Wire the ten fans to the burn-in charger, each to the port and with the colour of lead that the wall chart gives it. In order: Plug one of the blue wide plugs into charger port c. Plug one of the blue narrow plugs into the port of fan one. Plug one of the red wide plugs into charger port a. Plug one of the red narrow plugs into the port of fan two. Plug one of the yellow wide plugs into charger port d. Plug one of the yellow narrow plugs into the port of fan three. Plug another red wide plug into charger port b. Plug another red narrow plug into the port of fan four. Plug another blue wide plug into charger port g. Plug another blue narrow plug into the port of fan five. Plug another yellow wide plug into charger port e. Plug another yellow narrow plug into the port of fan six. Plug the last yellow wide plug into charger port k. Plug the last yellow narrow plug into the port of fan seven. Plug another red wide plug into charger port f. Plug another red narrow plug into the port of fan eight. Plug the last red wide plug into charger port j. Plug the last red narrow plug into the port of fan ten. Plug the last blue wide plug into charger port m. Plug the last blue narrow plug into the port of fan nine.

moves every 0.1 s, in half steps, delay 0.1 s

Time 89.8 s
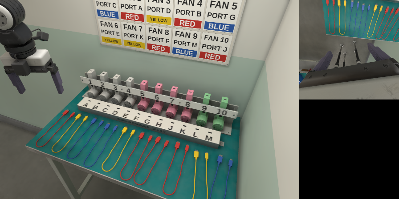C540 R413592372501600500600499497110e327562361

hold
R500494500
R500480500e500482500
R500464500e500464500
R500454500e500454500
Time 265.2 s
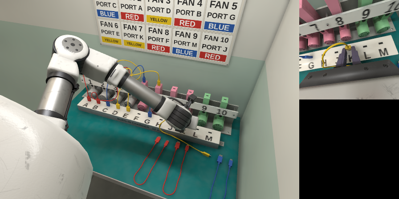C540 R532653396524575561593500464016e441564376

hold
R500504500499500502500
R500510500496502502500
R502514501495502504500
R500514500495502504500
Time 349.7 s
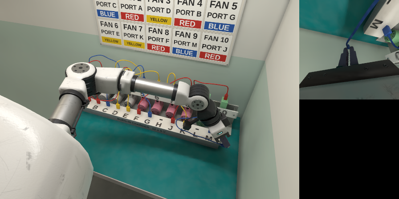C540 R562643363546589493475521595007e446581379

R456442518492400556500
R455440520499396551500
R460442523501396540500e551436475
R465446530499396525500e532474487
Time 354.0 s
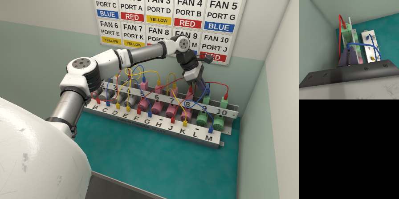C540 R554629415553583480464501407007e446583379

R504524498
hold
R504516498
R501508498
R500500500
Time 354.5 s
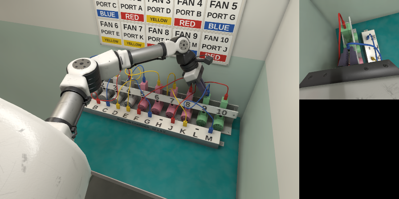C540 R554630415553583481465501407007e446583379

R500498500
hold
hold
hold
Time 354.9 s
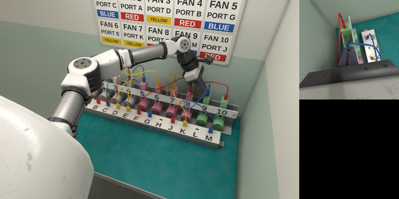C540 R554630415552583480464500407007e447582379

R500498500500500500514
hold
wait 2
R498498499
R496486502503498502500
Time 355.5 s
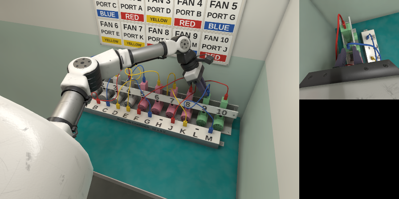C540 R554630415552583480464500407021e446582379

R491468506509498508500
R488438512521494520500
R485412512533490530500
R486394503545484542500e533376466
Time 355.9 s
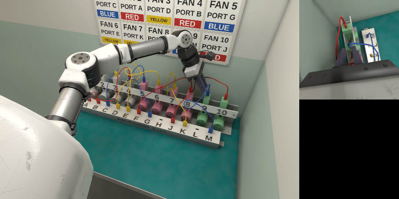C540 R552621417545589490467506406021e448569377

R482394491552486548517e544384459
R470414472555502552500e531422468
R453438455552524553540e508466486
R432470439544552555540e474510508
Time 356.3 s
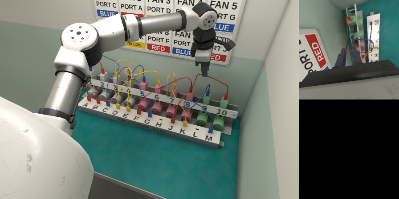C540 R547602414514596525464529411021e453553371

R416488434536574557540e452514510
R411506431531584557540e431496502
R412516430531588552533e417500501
R418528431539588540500e398510498
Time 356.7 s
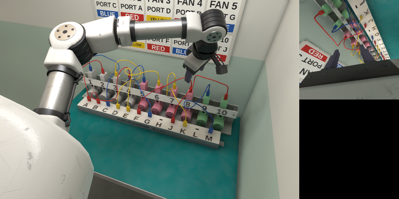C540 R531599400498588548417525450077e440553372

R423540434546588528500e382538501
R430542438554584523500e383532492
R437540443555576522500e393534486
R454530453543556517500e420534489
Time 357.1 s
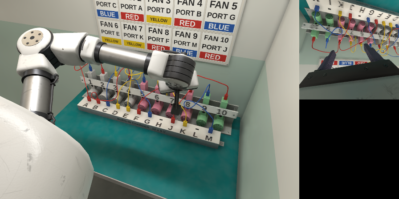C540 R516606387518567572402512513088e417559370

R469520467528536512500e450526490
R485510486515516507500e477510495
hold
R500500500
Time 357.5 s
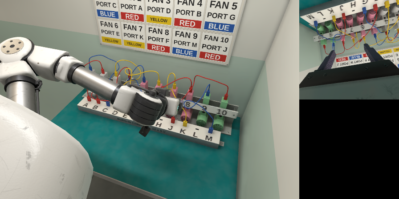C540 R511610382530555578407500536088e410562369

hold
hold
R500506500503506511497
R501512503505516526491
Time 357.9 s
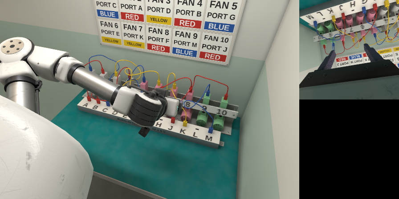C540 R511610381529555578407497537088e411562369

R502522504509530547500e505498503
R504530505510544565493e510502504
R503536507511554577500e511504505
R503538507513560583492e513500506
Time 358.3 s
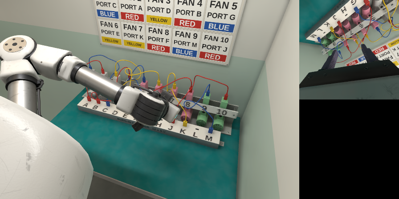C540 R511616383526561575430459558073e413561370

R503538507510564583500e514508508
R503540507508566582493e515502507
R503540507508568580500e515504507
R502540504508572580493e516500505
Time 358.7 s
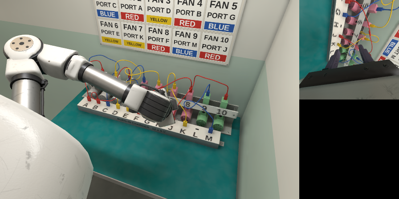C540 R512624384521570568494431572058e416561371

R503538507505574576500e515512507
R501538505503574575493e518500504
R503538507502576574500e517502506
R503538507501578571493e520500505
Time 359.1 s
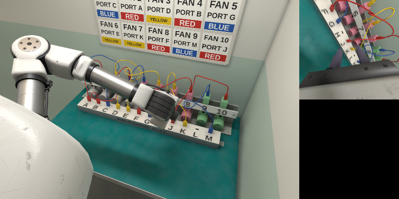C540 R512632385515577562563445554044e420562372

R504538505499580570500e517498506
R504538505499582567495e518510509
R504542509499580558500e513510506
R506548513504574547500e511506505
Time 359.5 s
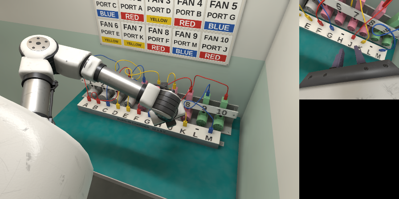C540 R513640387510583554598484507032e423563373

R510556522512564531500
R515560526517554515500
R513550524515538502500
R508532517513524498500
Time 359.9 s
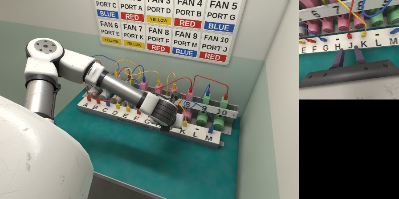C540 R516651391519580557595500468032e424566374

R504516509
R502506501503504499500
hold
R500498500
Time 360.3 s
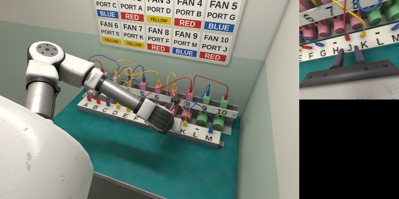C540 R516653392523578559593500463032e423568375

hold
hold
R504508512
R509514524
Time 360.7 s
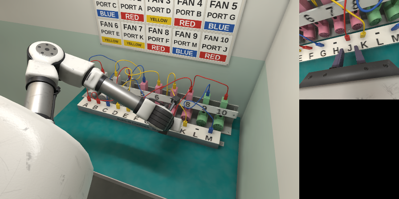C540 R516653393523578559593500464032e423568375

R514522539
R516524543
R514520534
R509510520
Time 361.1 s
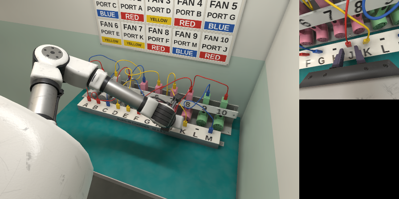C540 R519658400522578559593500464032e425571376

hold
R501500503
hold
R500500500498500499468
hold
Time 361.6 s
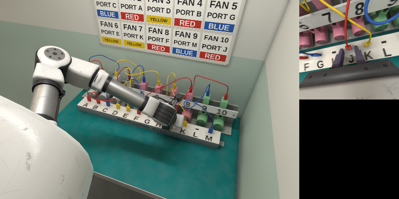C540 R520658402523578558593500464032e426572376

hold
hold
hold
hold
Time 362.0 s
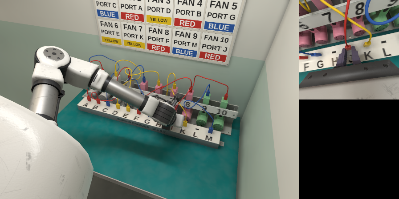C540 R520658402523578558593500464016e426572376

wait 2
R500502500509500496500
R500504500516500493500
R501508503513500494500
R502512504
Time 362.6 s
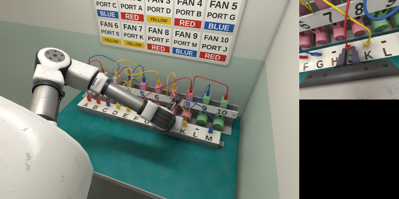C540 R519658401525573564593500464016e425574376

R501516505
R503518507
hold
hold
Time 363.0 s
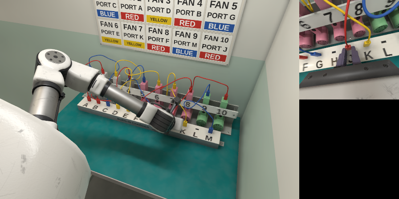C540 R520658401526572565593500464016e426575377

R501508503
R499500502
R500498500
hold
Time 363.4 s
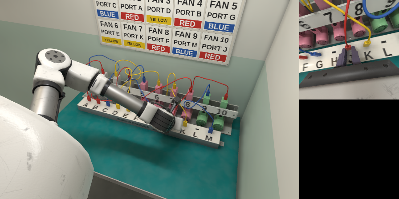C540 R520658402525573564593499463016e425574376

R500498500
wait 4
R500496500
hold
hold
R498496499502500501514
hold
hold
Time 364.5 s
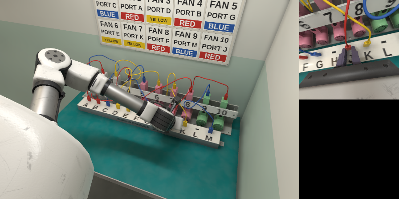C540 R520658402525573564593500463016e426574376

hold
hold
hold
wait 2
R500500500
